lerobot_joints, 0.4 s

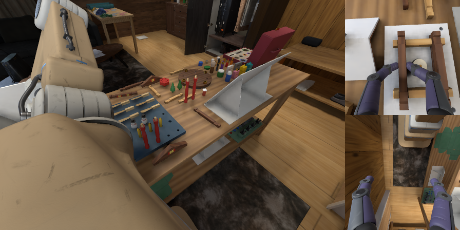R joints 148 15 -120 98 -71 50 77, 367 -177 304, 0 0 -100, 0 100 0, 126, tips 0 -74 146, 0 74 147. L joints 151 64 81 129 10 -13 -8, -196 526 47, -50 1 -87, 3 100 0, 14, tips 0 15 146, 0 -15 146. Torso joints 438. Base. Head 55 45. Camera 71 69 536, 40 58 -71, 82 -57 0
{"right_j1.pos": 147.5, "right_j2.pos": 15.5, "right_j3.pos": -120.2, "right_j4.pos": 98.3, "right_j5.pos": -70.6, "right_j6.pos": 50.4, "right_j7.pos": 77.2, "right_grip.pos": 100, "right_thumb_x.pos": 0.0, "right_thumb_y.pos": -74.4, "right_thumb_z.pos": 146.1, "right_index_x.pos": 0.0, "right_index_y.pos": 73.6, "right_index_z.pos": 146.7, "left_j1.pos": 150.5, "left_j2.pos": 63.9, "left_j3.pos": 81.1, "left_j4.pos": 129.0, "left_j5.pos": 10.2, "left_j6.pos": -13.1, "left_j7.pos": -7.5, "left_grip.pos": 11, "left_thumb_x.pos": 0.0, "left_thumb_y.pos": 15.3, "left_thumb_z.pos": 145.8, "left_index_x.pos": 0.0, "left_index_y.pos": -14.8, "left_index_z.pos": 146.3, "t1.pos": 438.4, "forward.pos": 0.0, "left.pos": 0.0, "turn_left.pos": 0.0, "pan.pos": 55.1, "tilt.pos": 45.1}

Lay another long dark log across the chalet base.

{"right_j1.pos": 147.5, "right_j2.pos": 15.5, "right_j3.pos": -120.2, "right_j4.pos": 98.3, "right_j5.pos": -70.6, "right_j6.pos": 50.4, "right_j7.pos": 77.2, "right_grip.pos": 100, "right_thumb_x.pos": 0.0, "right_thumb_y.pos": -74.4, "right_thumb_z.pos": 146.1, "right_index_x.pos": 0.0, "right_index_y.pos": 73.6, "right_index_z.pos": 146.7, "left_j1.pos": 150.5, "left_j2.pos": 64.8, "left_j3.pos": 82.2, "left_j4.pos": 128.6, "left_j5.pos": 9.3, "left_j6.pos": -13.7, "left_j7.pos": -6.8, "left_grip.pos": 0, "left_thumb_x.pos": 0.0, "left_thumb_y.pos": 9.4, "left_thumb_z.pos": 143.5, "left_index_x.pos": 0.0, "left_index_y.pos": -6.5, "left_index_z.pos": 143.3, "t1.pos": 438.3, "forward.pos": 0.0, "left.pos": 0.0, "turn_left.pos": 0.0, "pan.pos": 55.0, "tilt.pos": 45.0}
